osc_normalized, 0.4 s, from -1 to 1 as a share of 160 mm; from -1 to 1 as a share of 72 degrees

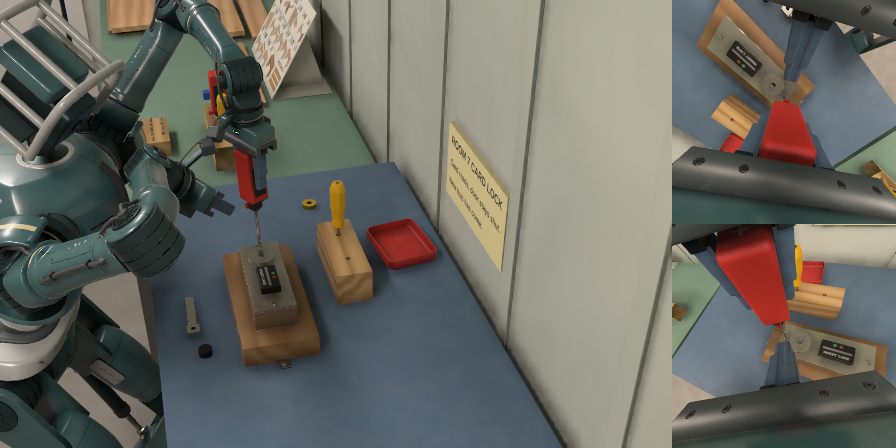R 324 51 1054, 50 51 -70, 72 -70 0, 0. L 368 103 1088, 1 1 -100, -72 69 0, 42. Base. Camera 621 -1318 1932, -6 83 -55, 100 5 -2

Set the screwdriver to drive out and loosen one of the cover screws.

[0.000, 0.000, 0.000, 0.000, 0.000, 0.000, 1.00, 0.000, 0.000, 0.000, 0.000, 0.000, 0.000, 0.42, 0.000, 0.000, 0.000]
